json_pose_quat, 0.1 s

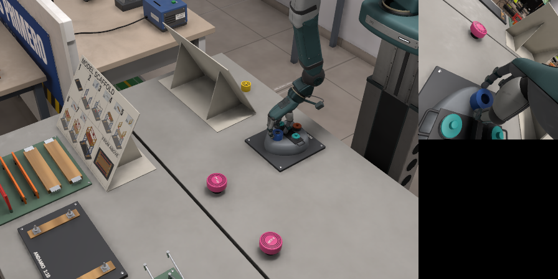R 438 -98 84, 0 0 -100, 96 -30 0, 25, tips 14 18 125, 25 73 125, 6 45 70. Base. Camera 1435 916 1269, -43 -62 -66, -82 57 0
{"arm": {"position": [0.438, -0.098, 0.084], "rotation": [0.002, -0.805, -0.593, 0.000], "gripper": 0.025, "thumb": [0.014, 0.018, 0.125], "index": [0.025, 0.073, 0.125], "middle": [0.006, 0.045, 0.070]}, "base": [0.000, 0.000, 0.000]}

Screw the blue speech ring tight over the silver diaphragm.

{"arm": {"position": [0.438, -0.099, 0.083], "rotation": [0.002, -0.805, -0.594, 0.000], "gripper": 0.014, "thumb": [-0.003, 0.027, 0.124], "index": [0.035, 0.064, 0.124], "middle": [0.006, 0.045, 0.069]}, "base": [0.000, 0.000, 0.001]}
